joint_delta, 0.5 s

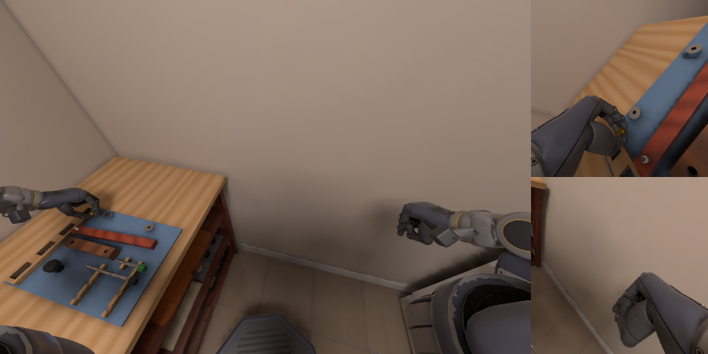R joints 106 42 -53 129 65 -105 -7, 304 -389 133, -1 0 -100, 100 1 -1, 0, tips 21 44 80, 17 48 124, 6 44 75, -10 40 66, -22 38 59. L joints 67 76 -71 31 103 -78 -78, 510 578 36, 0 0 -100, -82 57 0, 5, tips 15 -37 124, 24 -57 126, 6 -58 125, -9 -40 59, -21 -40 53. Torso joints 560. Base. Camera 113 -6 573, 70 -6 -72, -9 -100 0

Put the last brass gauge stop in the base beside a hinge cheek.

R499502501500502499502500t500499500i500500500m500500499r500499500l500500500 L516597497537541435574495t501493498i499505499m500504498r499498498l500499498 B500500500
